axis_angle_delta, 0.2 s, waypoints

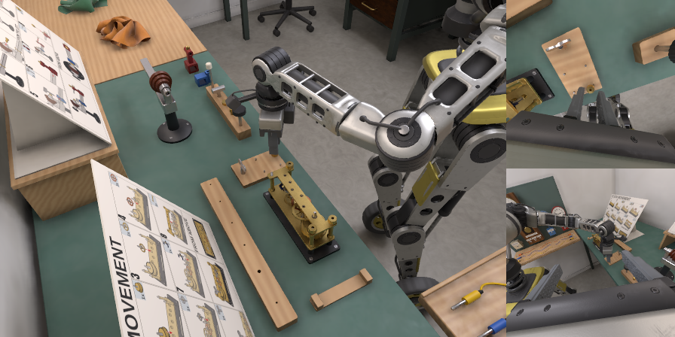R 411 -125 1195, -6 93 -35, 100 7 1, 110. L 471 150 898, 0 0 -100, -19 -98 0, 24. Base. Camera 505 815 1536, 2 -68 -73, -100 4 -6

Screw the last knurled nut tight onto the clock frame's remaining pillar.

right position: 0.0 0.0 0.0
left position: 0.0 0.0 -1.4; rotation: -0.12 -0.50 0.86 0.3
base: 0.1 0.0 0.0
